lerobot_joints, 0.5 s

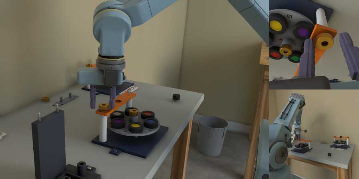R joints -15 42 30 86 -42 68 -91, 541 313 113, 1 0 -100, 84 55 1, 34. Torso joints 506. Base. Camera 224 867 367, 39 -86 -32, -90 -43 5
{"j1.pos": -15.3, "j2.pos": 42.1, "j3.pos": 29.5, "j4.pos": 85.9, "j5.pos": -42.2, "j6.pos": 68.0, "j7.pos": -90.9, "grip.pos": 48, "t1.pos": 505.8, "forward.pos": 0.0, "left.pos": 0.0, "turn_left.pos": 0.0}

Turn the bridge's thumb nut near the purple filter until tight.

{"j1.pos": -9.6, "j2.pos": 45.3, "j3.pos": 38.6, "j4.pos": 84.3, "j5.pos": -50.7, "j6.pos": 71.6, "j7.pos": -138.0, "grip.pos": 26, "t1.pos": 505.8, "forward.pos": -0.1, "left.pos": 0.0, "turn_left.pos": 0.0}
